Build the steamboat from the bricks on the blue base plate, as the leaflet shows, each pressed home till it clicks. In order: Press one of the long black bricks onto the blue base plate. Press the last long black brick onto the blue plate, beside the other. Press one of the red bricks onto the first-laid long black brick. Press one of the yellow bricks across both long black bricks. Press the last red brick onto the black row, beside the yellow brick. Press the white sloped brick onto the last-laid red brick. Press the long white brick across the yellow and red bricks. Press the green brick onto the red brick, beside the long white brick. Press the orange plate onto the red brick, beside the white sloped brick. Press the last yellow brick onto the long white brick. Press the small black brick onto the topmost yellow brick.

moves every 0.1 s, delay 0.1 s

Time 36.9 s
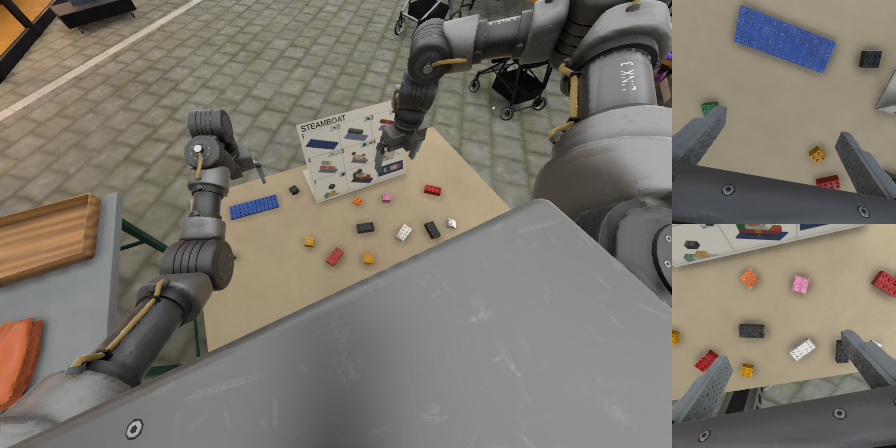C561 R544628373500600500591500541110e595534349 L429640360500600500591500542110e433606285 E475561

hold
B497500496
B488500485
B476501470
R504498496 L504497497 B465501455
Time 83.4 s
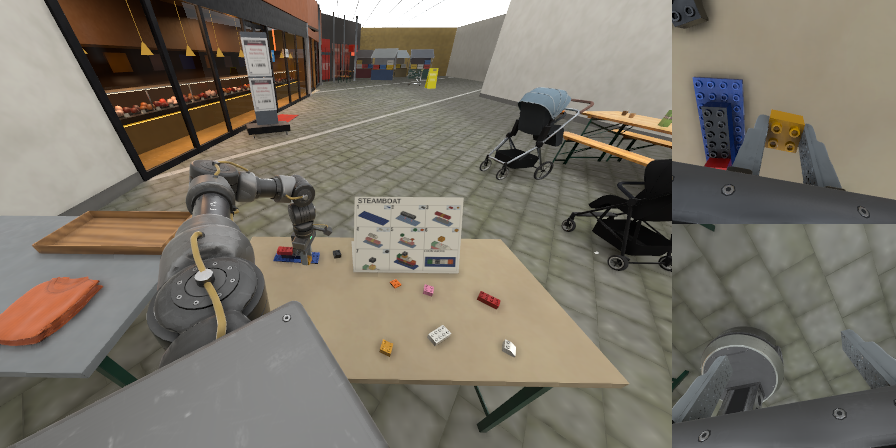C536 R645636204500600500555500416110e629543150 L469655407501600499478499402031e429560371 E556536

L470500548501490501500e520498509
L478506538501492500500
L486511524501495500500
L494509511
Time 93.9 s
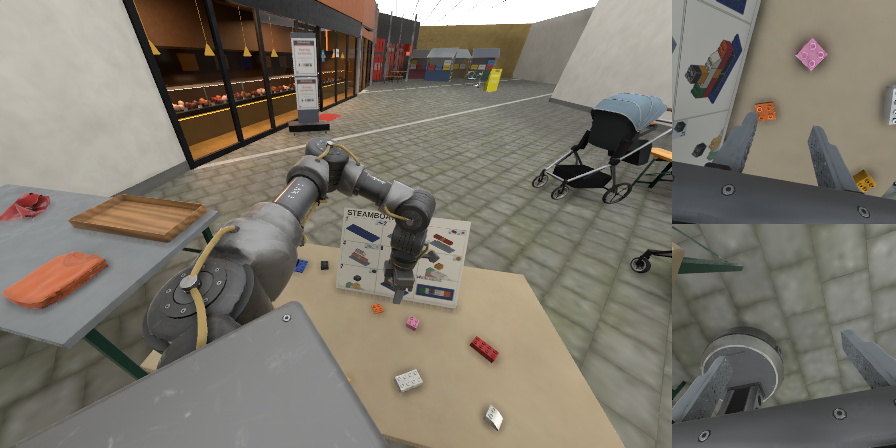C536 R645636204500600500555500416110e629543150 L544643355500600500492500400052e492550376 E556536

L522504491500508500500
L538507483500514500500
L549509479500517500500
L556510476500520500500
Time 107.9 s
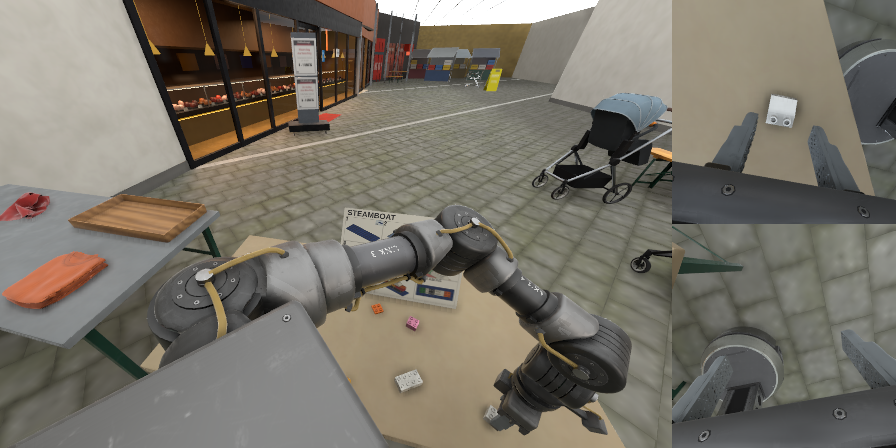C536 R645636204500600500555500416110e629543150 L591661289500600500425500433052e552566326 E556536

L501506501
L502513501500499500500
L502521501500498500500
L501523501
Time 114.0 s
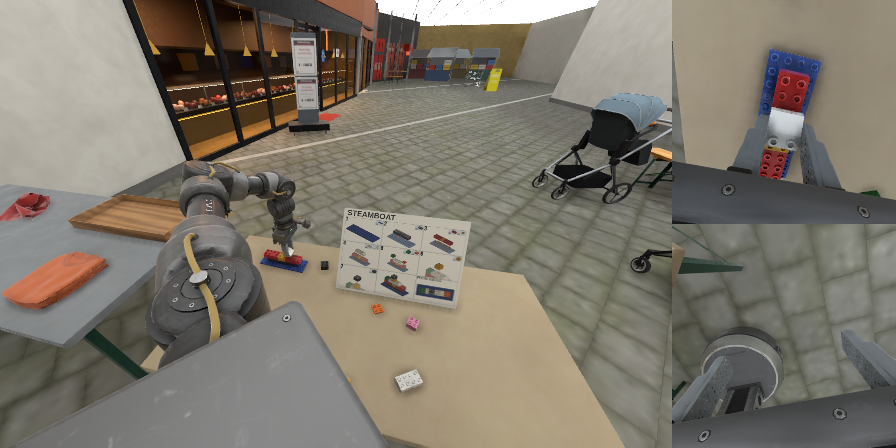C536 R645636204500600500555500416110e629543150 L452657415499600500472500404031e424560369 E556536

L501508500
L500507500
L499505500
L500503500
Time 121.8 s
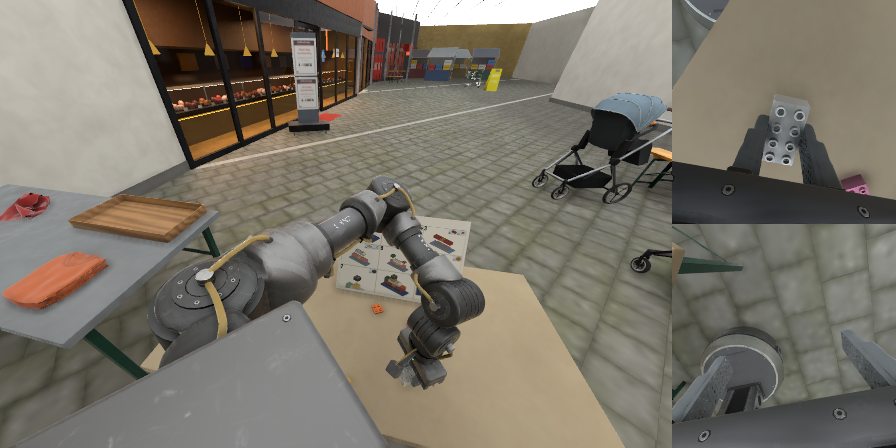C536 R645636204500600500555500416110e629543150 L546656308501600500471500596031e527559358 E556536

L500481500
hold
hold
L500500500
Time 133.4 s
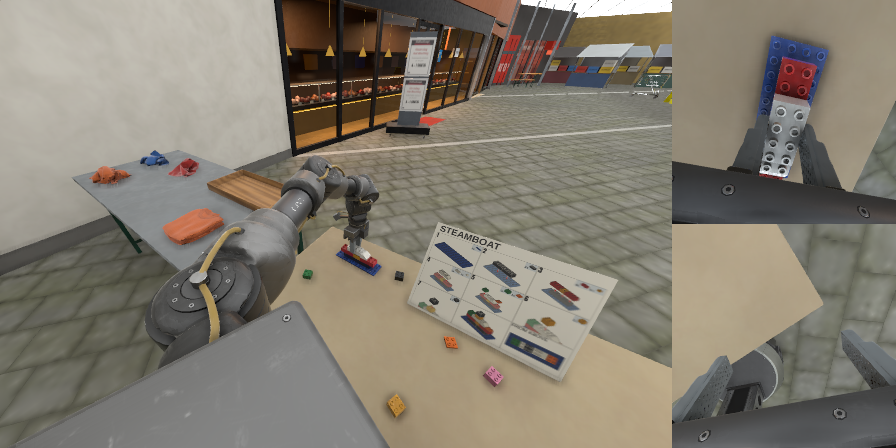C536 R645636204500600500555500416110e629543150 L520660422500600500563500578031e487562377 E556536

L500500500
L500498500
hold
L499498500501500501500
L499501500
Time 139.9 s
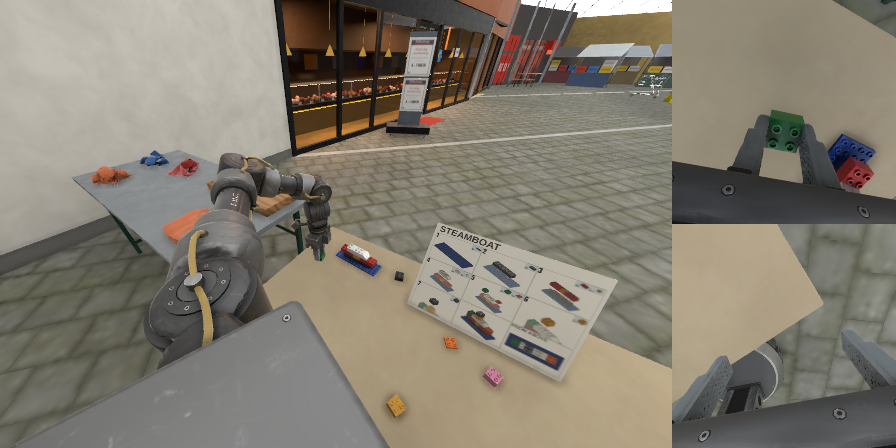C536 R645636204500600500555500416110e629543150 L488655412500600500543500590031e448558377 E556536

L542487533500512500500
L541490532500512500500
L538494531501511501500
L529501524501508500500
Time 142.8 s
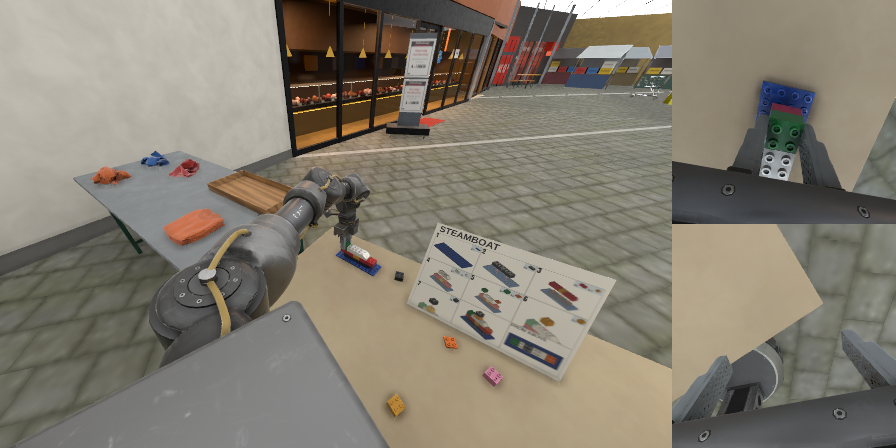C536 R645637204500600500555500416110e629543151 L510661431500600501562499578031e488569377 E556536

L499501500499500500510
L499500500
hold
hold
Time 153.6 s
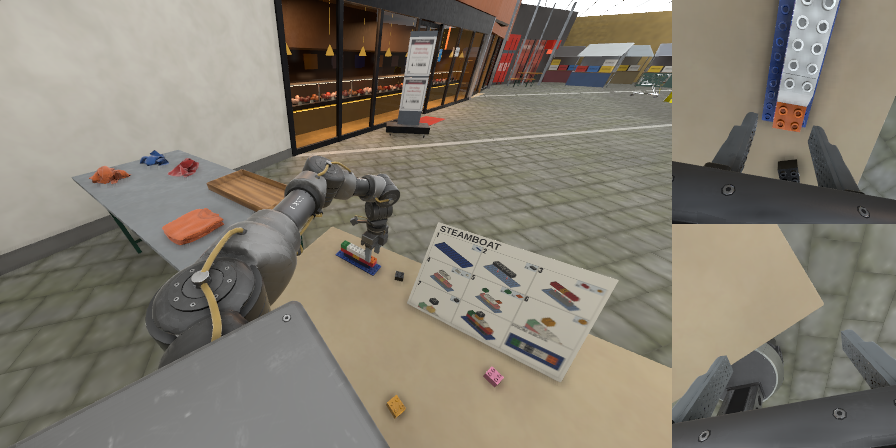C536 R645636204500600500555500416110e629543150 L535654405500600500571500571052e486559377 E556536

L500490444500528500500
L500498440500528500500
L500501441500528500500
L500503440499528501500e502496500
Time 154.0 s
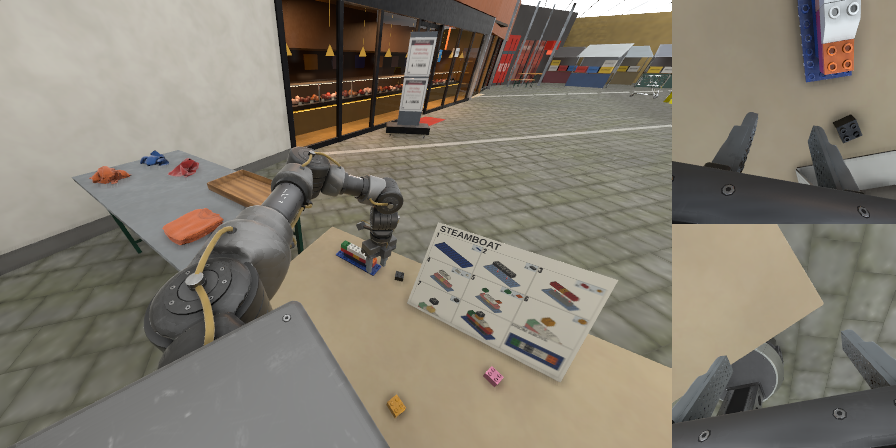C536 R645636204500600500555500416110e629543150 L535651383500600501592499540052e480556378 E556536

L500503439499529501500
L500503439499529500500
L500503440499528500500
L500503441499527500500
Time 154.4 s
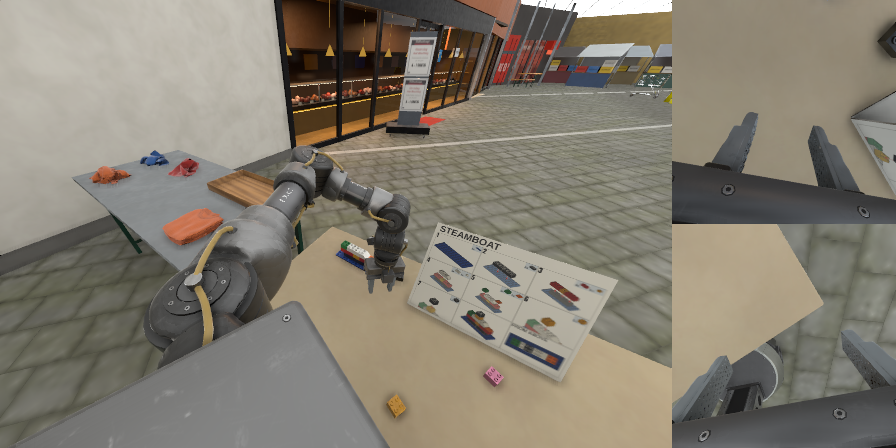C536 R645636204500600500555500416110e629543150 L535652360500600500600500503052e484556378 E556536

L500504440500528500500
L500504440500528500500
L500503441500528500500e540502489
L500503441499528500500
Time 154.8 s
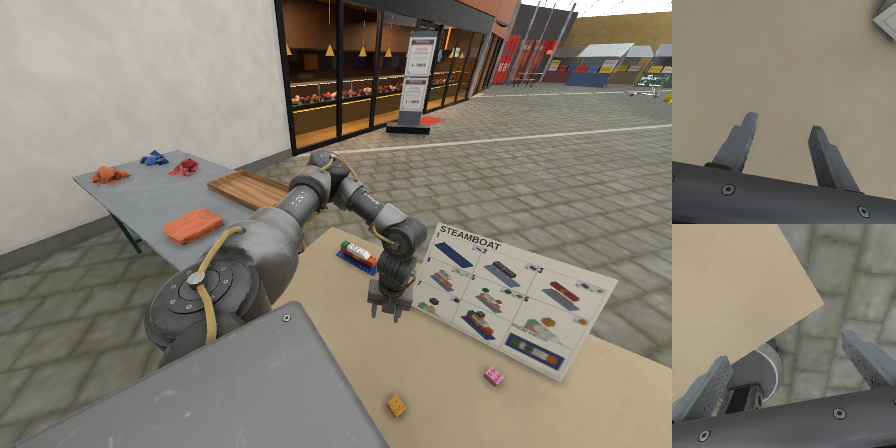C536 R645636204500600500555500416110e629543150 L535654337500600501594500466052e497557375 E556536

L500503440499528501500
L500505440499528501500
L500506441500528500500
L500508442500528500500
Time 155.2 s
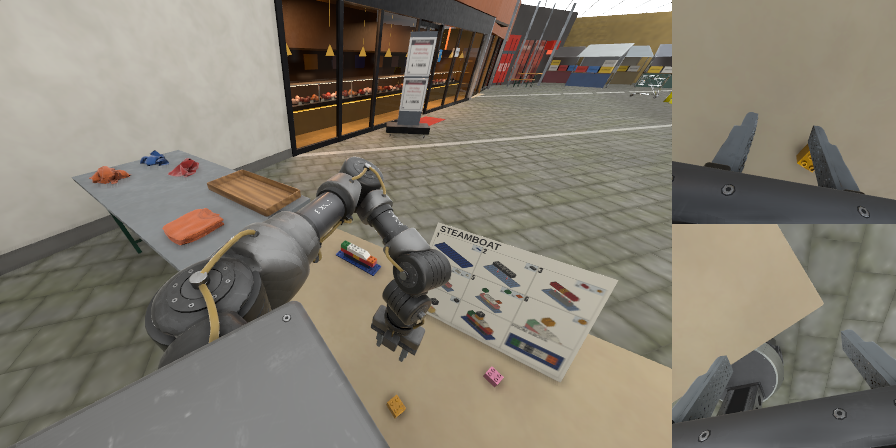C536 R645636204500600500555500416110e629543150 L535655314500600500575500434052e517561365 E556536

L500510445500526500500e554514461
L500513457499522500500e542510464
L500515471499516500500e529507472
L500510487500509500500e515503486
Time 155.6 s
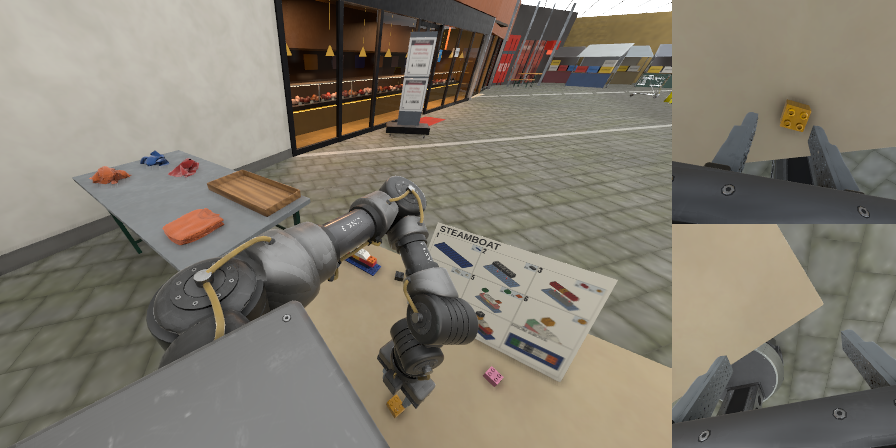C536 R645636204500600500555500416110e629543151 L535660297500600500552500414052e534565352 E556536

Le506500495
L500501500
hold
hold
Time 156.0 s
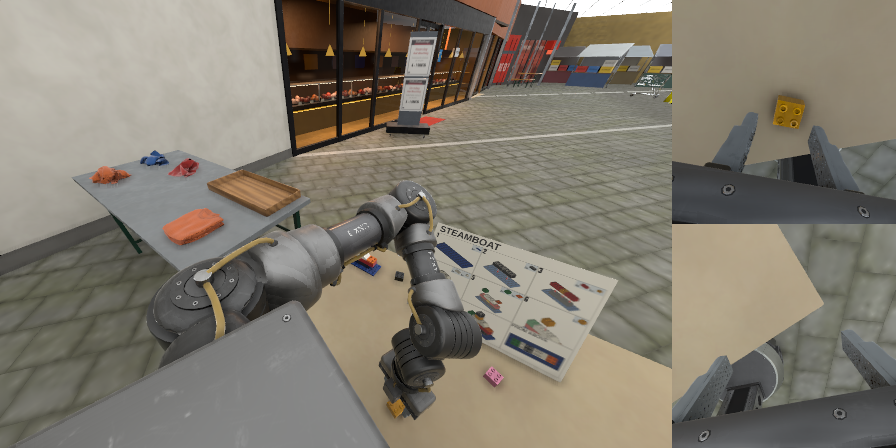C536 R645636204500600500555500416110e629543150 L535661295500600500549500413052e535566350 E556536

L502506499
L503512498500499500500
L503520498
L502524499500499500500
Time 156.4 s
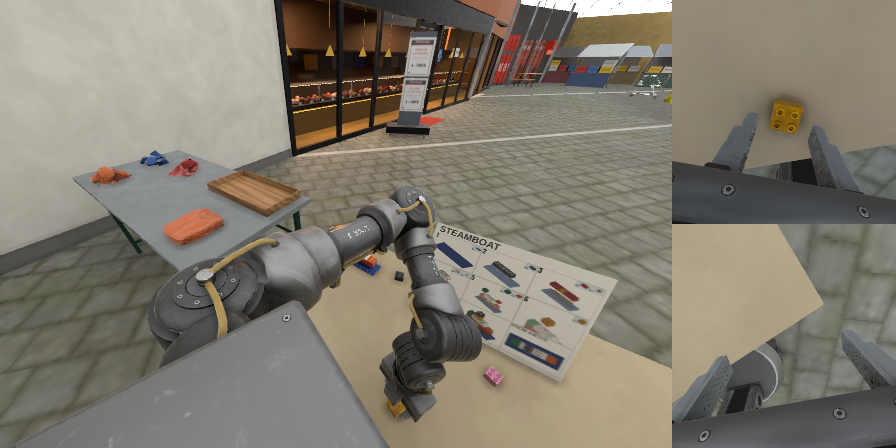C536 R645636204500600500555500416110e629543150 L536665295500600500550500413052e535569349 E556536

L500522500
L500516500500499500470
L500508500
hold
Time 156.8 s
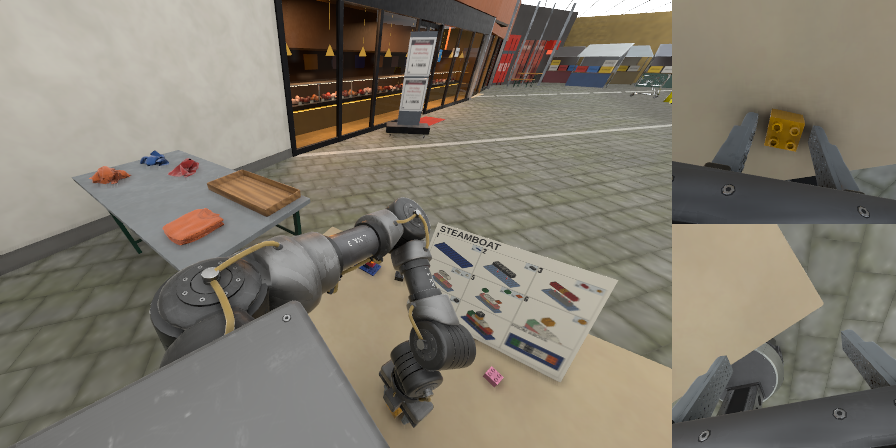C536 R645636204500600500555500416110e629543150 L536672295499600500551501414051e534576349 E556536

hold
L500500500
hold
L500498500
L500490501500498499500
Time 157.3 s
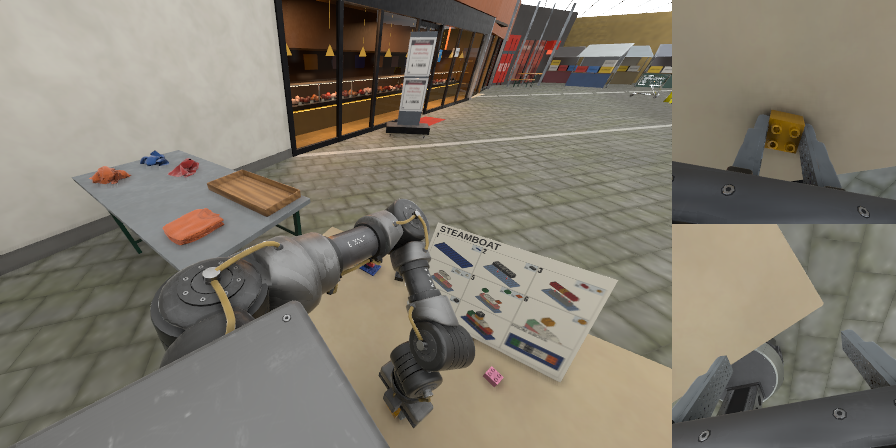C536 R645636204500600500555500416110e629543150 L536672295499600500551500414031e534576349 E556536

L499480505500495499500
L497472520500488500500
L495470537500481501500
L493476550500477500500e456468540
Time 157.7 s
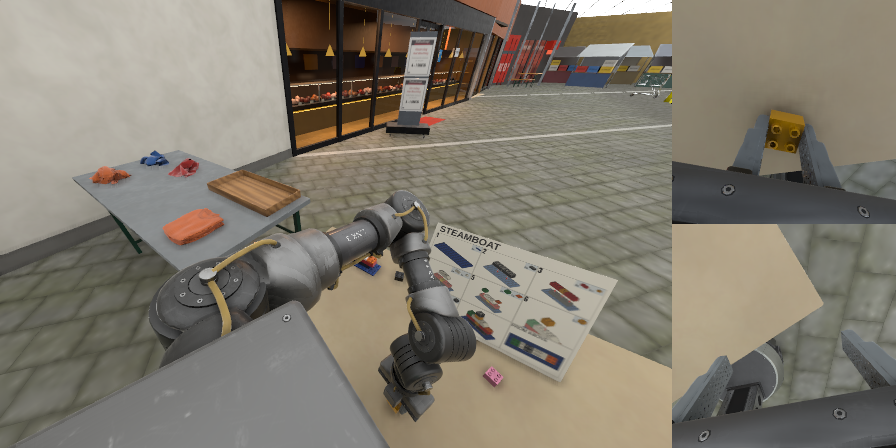C536 R645636204500600500555500416110e629543151 L535664300500600500560500420031e529567356 E556536

L492483556500475500500
L491488559500475500500
L492490559500475500500
L492492560500475500500
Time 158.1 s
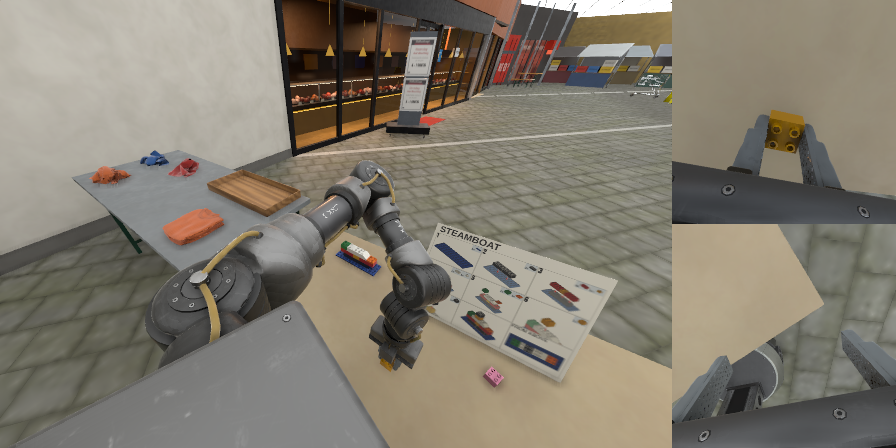C536 R645636204500600500555500416110e629543150 L533658321500600500582500443031e507559370 E556536

L492493559500475500500
L491493560500475500500
L492493560501475500500e454491511
L492494559501475500500e462490507
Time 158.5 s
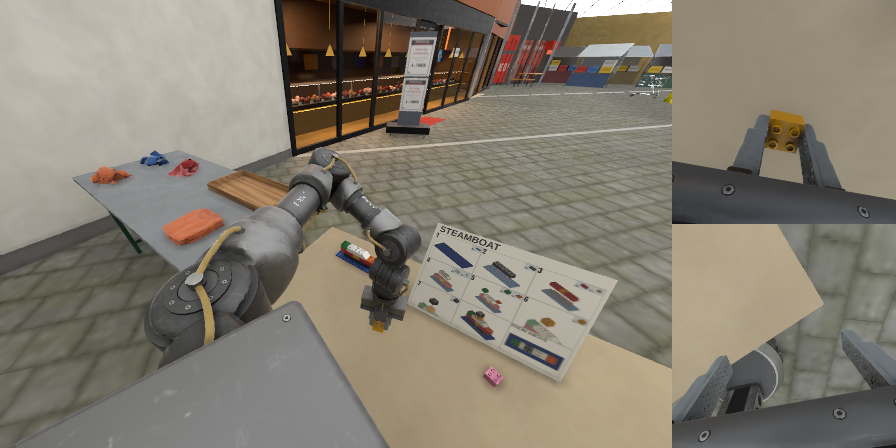C536 R645636204500600500555500416110e629543150 L530655344500600499596500474031e486555377 E556536

L493494560501475500500
L493493559500475500500
L492493560500475500500
L492493560500475500500
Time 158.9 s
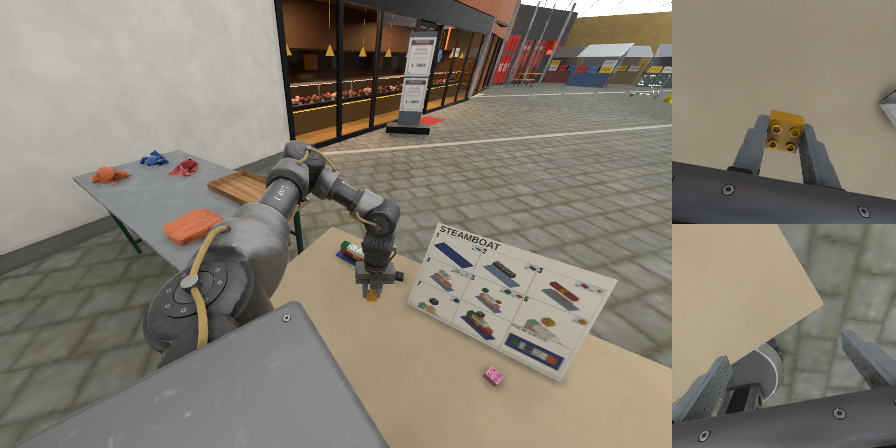C536 R645636204500600500555500416110e629543150 L527653367500600499600500507031e474553379 E556536

L492493560501475500500
L492493560501475500500
L492493560501475500500
L492494560501475500500
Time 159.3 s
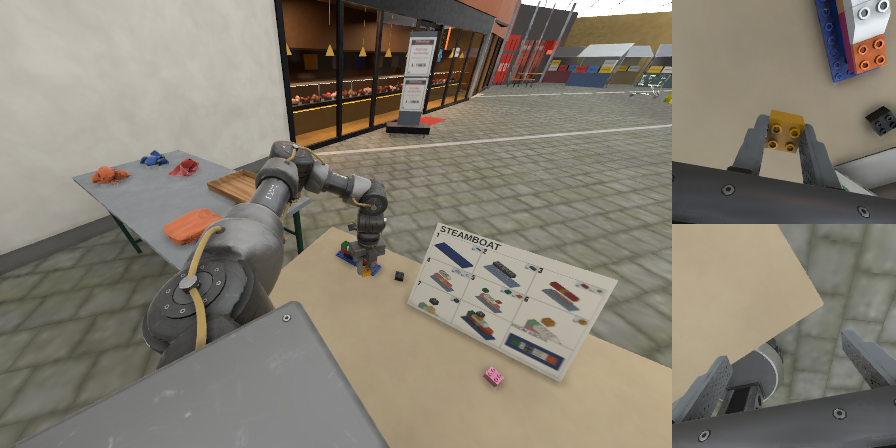C536 R645636204500600500555500416110e629543150 L524650390500600499592500540031e471553379 E556536

L492496560501475500500
L492498559500475501500
L493501555500477501500
L495507542501482500500
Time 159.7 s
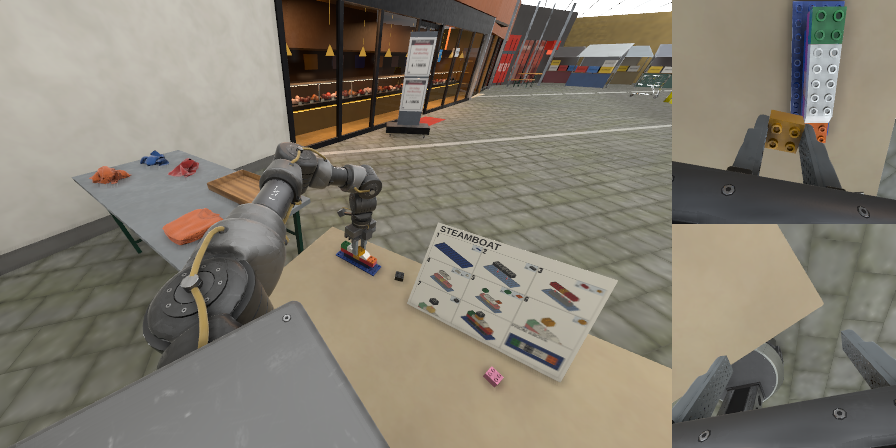C536 R645636204500600500555500416110e629543150 L521648413500600499574501568031e478555378 E556536

L497512527501488500500
L498510512501494500500
hold
L500501500
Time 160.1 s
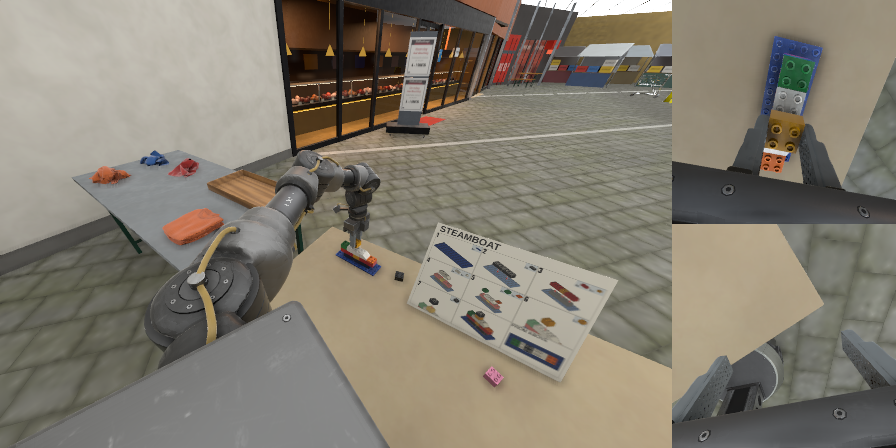C536 R645636204500600500555500416110e629543150 L519652422500600500563500578031e483559378 E556536

hold
hold
L500503500
L500506501499501500500
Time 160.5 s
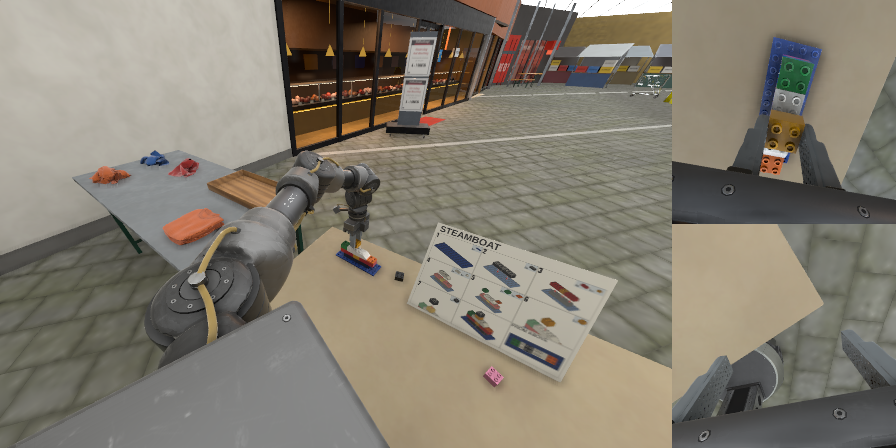C536 R645636204500600500555500416110e629543150 L519652423500600500563500578031e484559378 E556536

L500508500
L500508500
L500507500
L500505500
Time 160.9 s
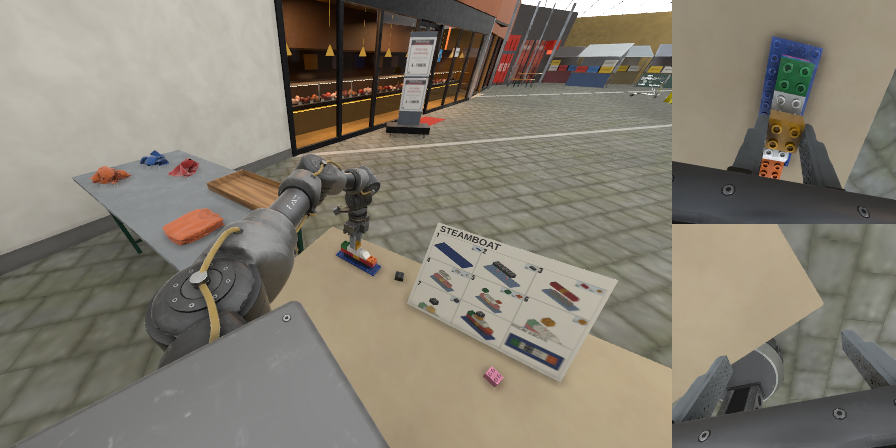C536 R645636204500600500555500416110e629543150 L519655423500600499563501577031e485561377 E556536

L500503500
hold
hold
L500505500
L500508501501500500500
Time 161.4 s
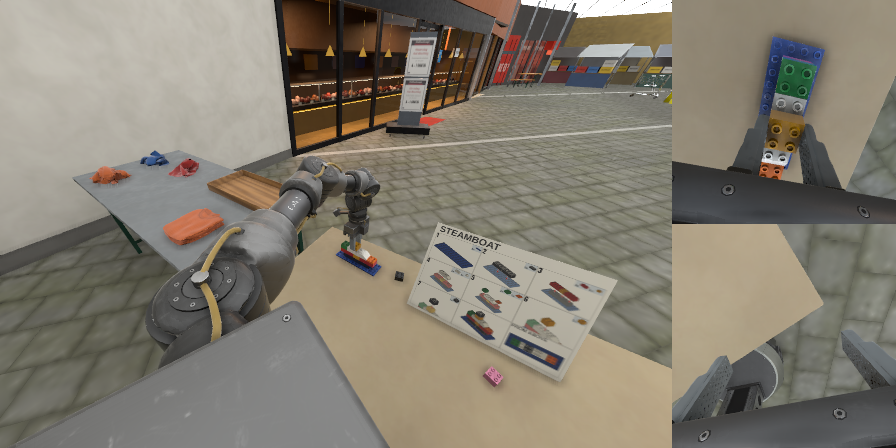C536 R645636204500600500555500416110e629543151 L520656423500600499563500577031e486562377 E556536

L499511501
L499512501
hold
hold
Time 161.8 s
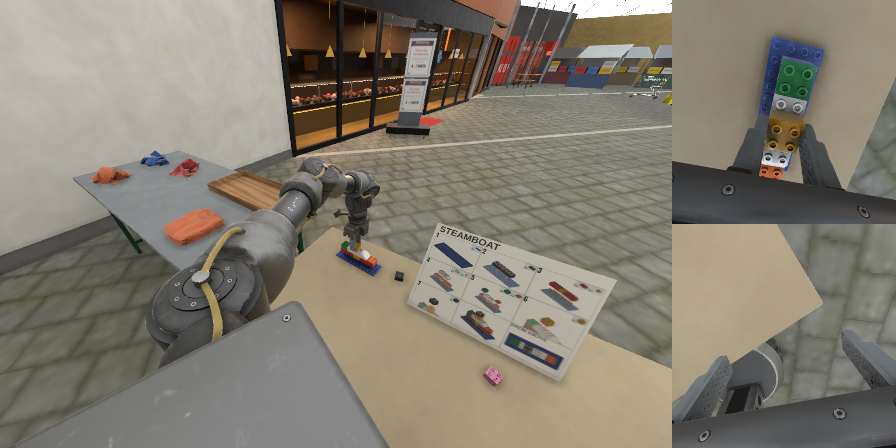C536 R645637204500600500555500416110e629543151 L520657424501600500563499577031e486563378 E556536

hold
L499506501
L499501501499500501510
hold
L499500500
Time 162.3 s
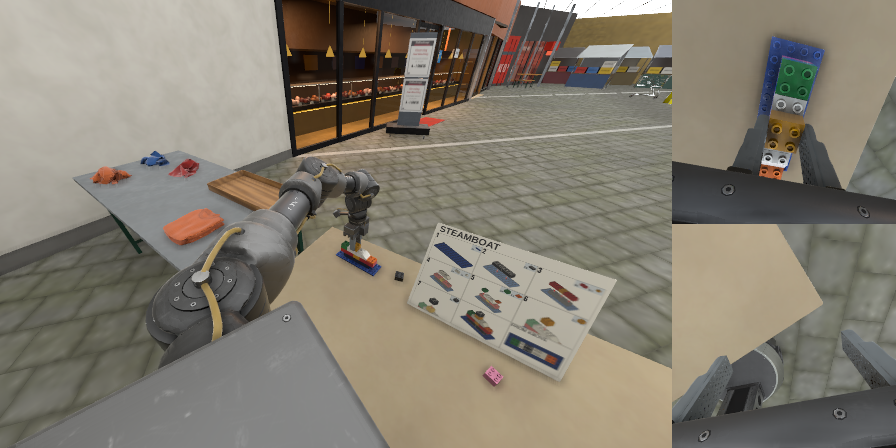C536 R645636204500600500555500416110e629543150 L520656423500600500563500577036e486562377 E556536

hold
L500496499501500499511
L500488500
L502479499500498500500
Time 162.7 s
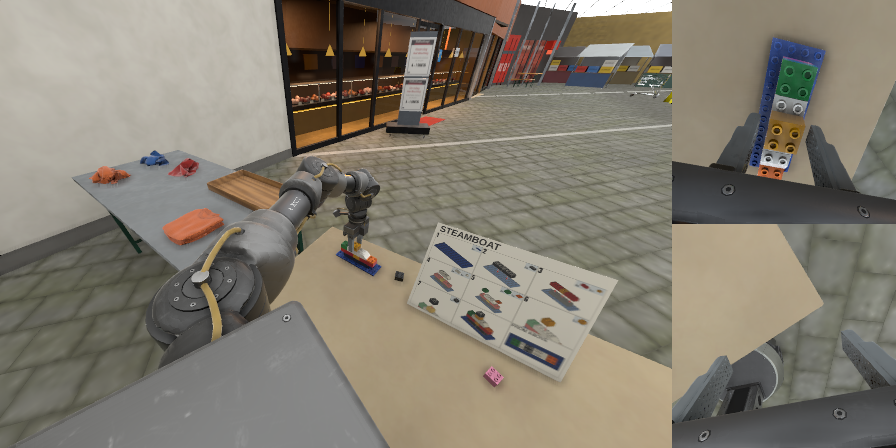C536 R645636204500600500555500416110e629543151 L519656423500600500563500577052e484561378 E556536

L507475494499489500500
L512477488500478500500
L518485482500470500500
L522494479500467500500
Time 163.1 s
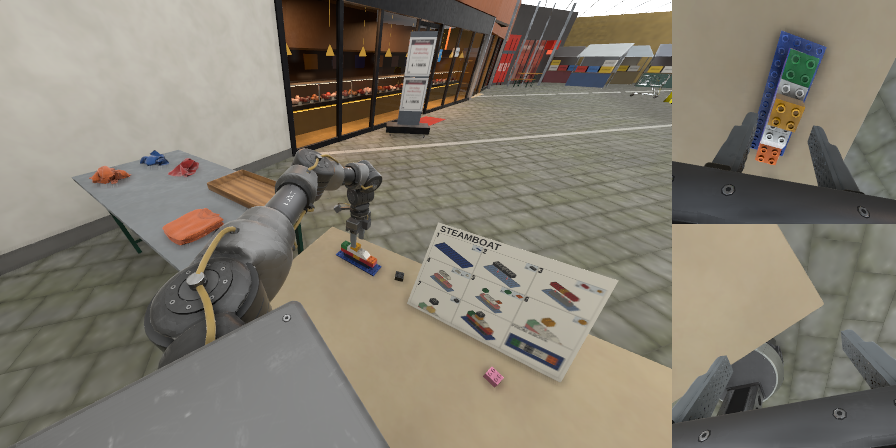C536 R645636204500600500555500416110e629543150 L523647420501600500548499588052e482557378 E556536

L524501477500466500500
L524504477500465500500
L524506477499465500500e512501498
L525507477499466500500e516500497
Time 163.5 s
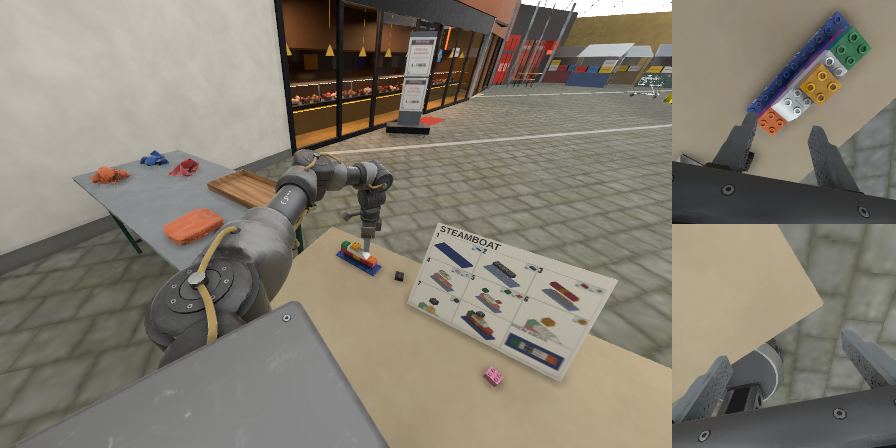C536 R645636204500600500555500416110e629543150 L531647411500600500504500600052e485558377 E556536

L526507478500466500500
L526508480500466500500
L527509483500466500500e522508495
L527511485500466500500e525506493
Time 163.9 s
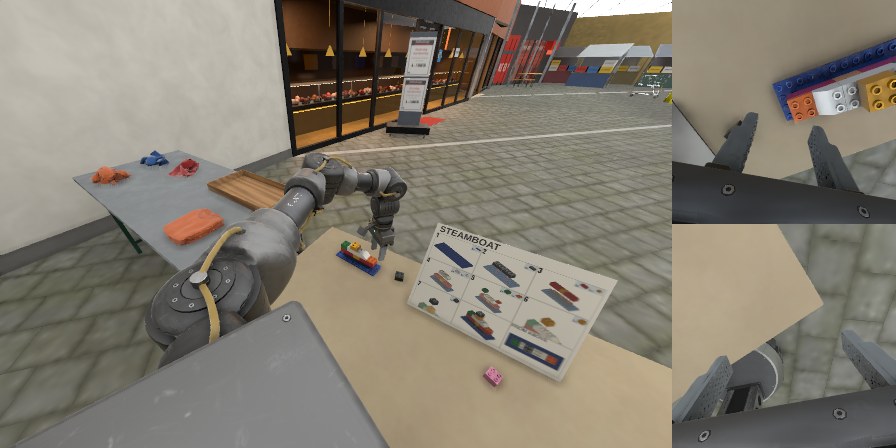C536 R645636204500600500555500416110e629543150 L541650403500600500460500592052e492560376 E556536

L529513489500466500500
L529515492500466500500
L528517494500466500500
L526517496500468500500
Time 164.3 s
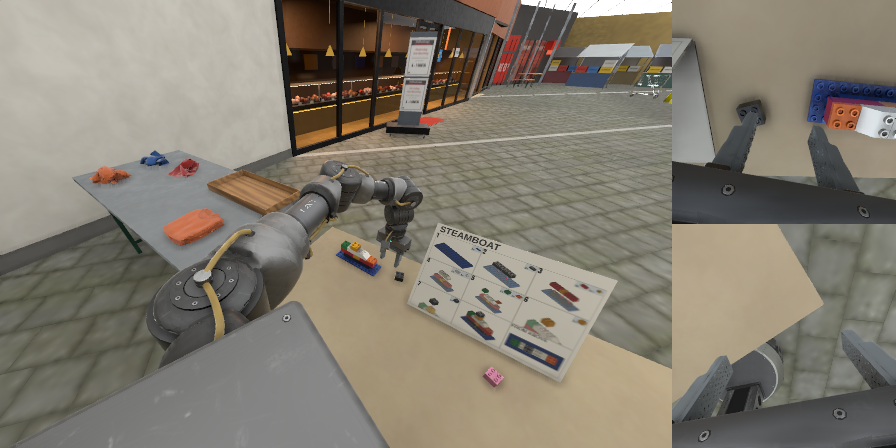C536 R645637204500600500555500416110e629543150 L552656399500600500423500564052e504566371 E556536

L521515496500473500500
L514512496500480500500
L507507497500489500500
hold
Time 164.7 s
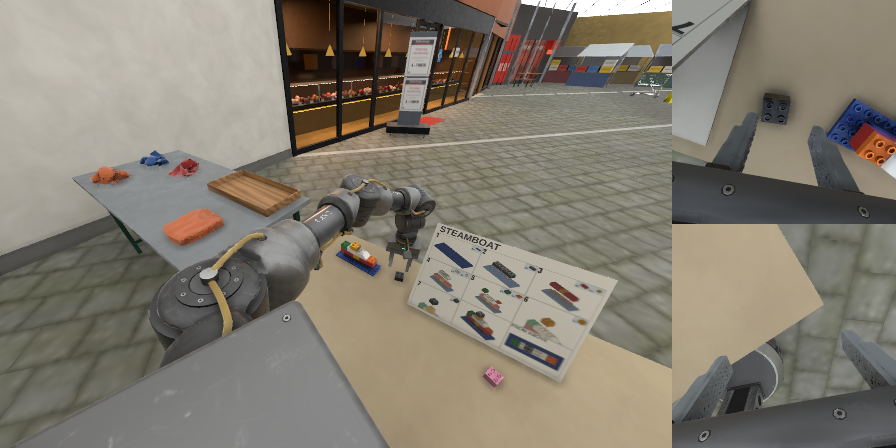C536 R645637204500600500555500416110e629543150 L560661397499600500407500536052e513571366 E556536

hold
hold
hold
L498505501501500500514
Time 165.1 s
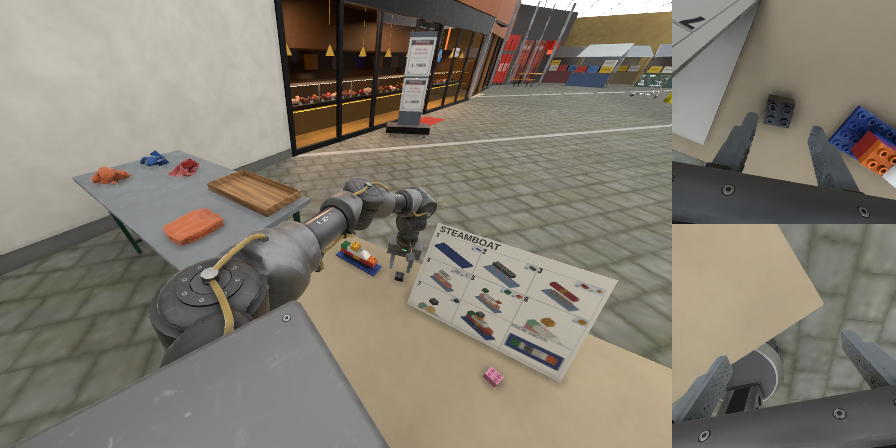C536 R645636204500600500555500416110e629543150 L560662397500600500406500534052e513571366 E556536

L496512501
L495520500500499500500
L496524500
L499522500
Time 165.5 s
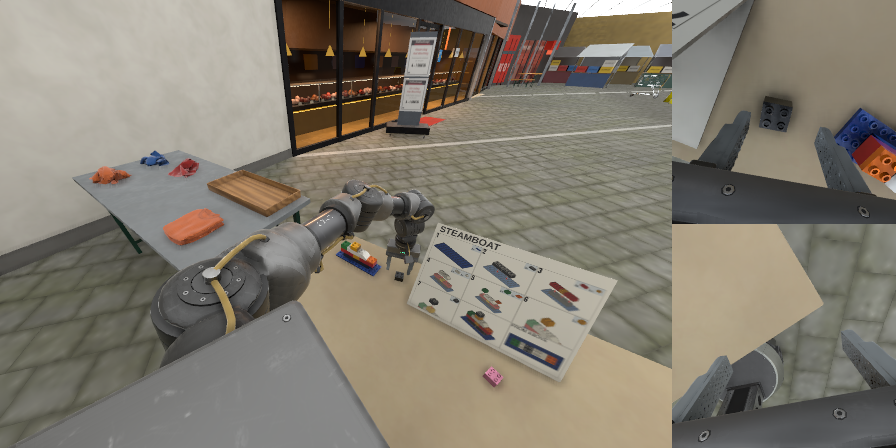C536 R645636204500600500555500416110e629543150 L559667397499600500406499534066e513575366 E556536

L500516500500500499460
L500508500500500499460
L499503500500500500460
hold
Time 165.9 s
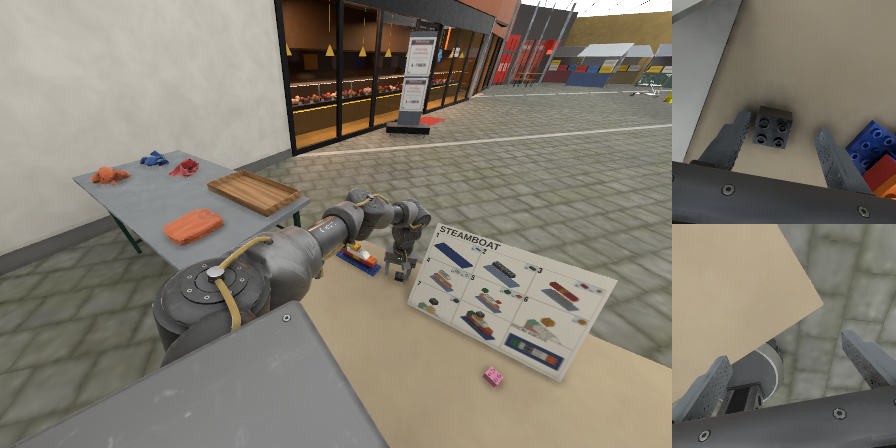C536 R645637204500600500555500416110e629543150 L558672398500600500406500533059e514578364 E556536

L500500500500500500470
hold
hold
hold
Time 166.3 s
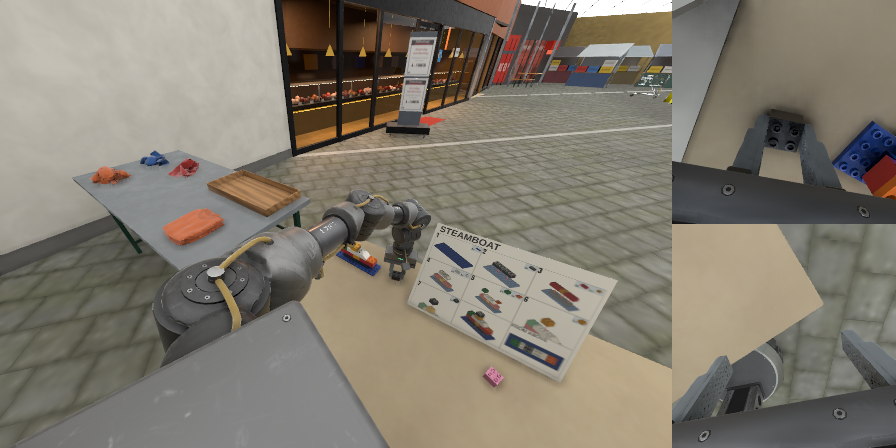C536 R645637204500600500555500416110e629543150 L558673398500600500406500533031e514578364 E556536

L500498500
L500491500500503500500
L499483501500507500500
L494476503500516500500
L489473507500525500500
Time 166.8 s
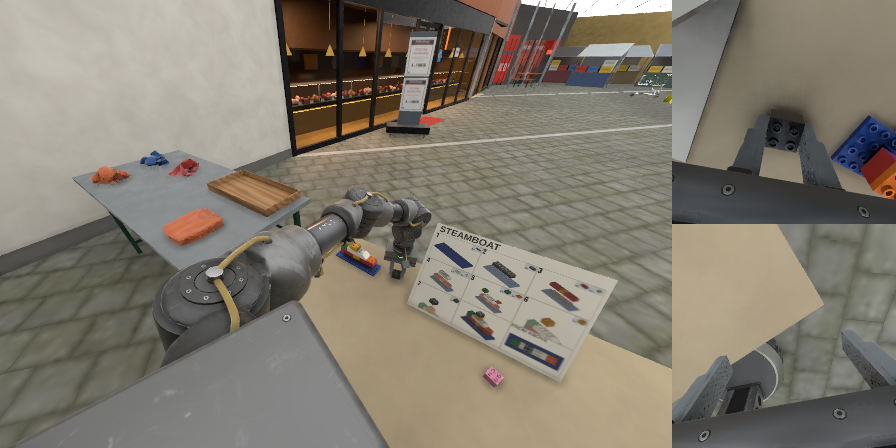C536 R645637204500600500555500416110e629543150 L558669398500600500408500539031e511574367 E556536

L483474510500531500500
L480477513500533500500
L477480514500533500500
L476482515500534500500
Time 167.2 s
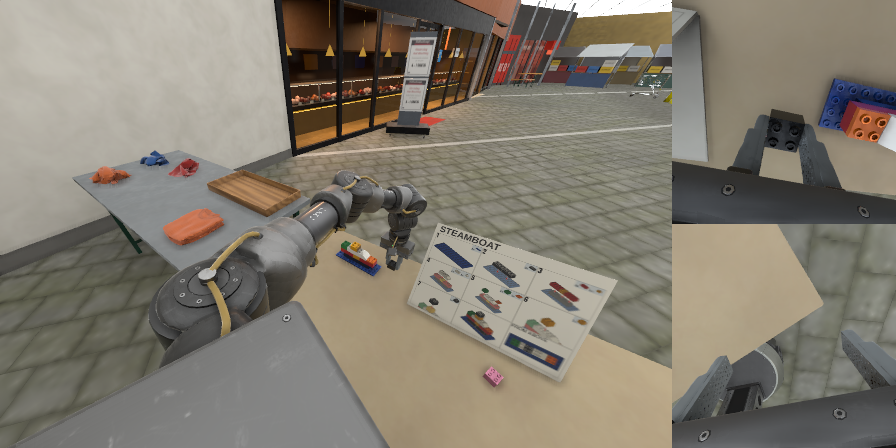C536 R645637204500600500555500416110e629543150 L552659402500600500431500572031e503565372 E556536

L475484516500534500500
L474485516500534500500
L474485517500533500500
L473486517500534501500
